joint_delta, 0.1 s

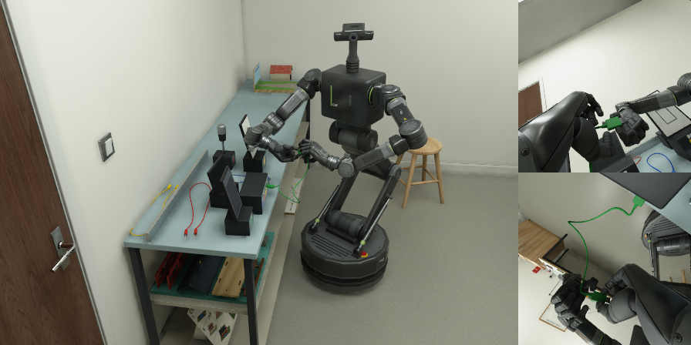R joints 57 11 -39 62 108 -93 106, 488 59 202, -39 87 29, -16 24 -96, 5, tips 15 33 124, 15 62 125, 7 45 63, -10 42 56, -22 42 51. L joints 81 52 -109 93 -132 -51 -148, 497 83 209, 28 -90 -33, -14 30 -94, 18, tips 17 -23 107, 17 -70 108, 6 -44 74, -10 -40 67, -21 -39 60. Torso joints 287. Base. Camera 1840 1257 1078, -60 -64 -47, -71 70 -5

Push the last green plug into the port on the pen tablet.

R500500500501500500500495t503527488i506472487m500500500r500500500l501499501 L489481509491508506490499t500500500i499500500m500500500r500500501l500500500 B500500500
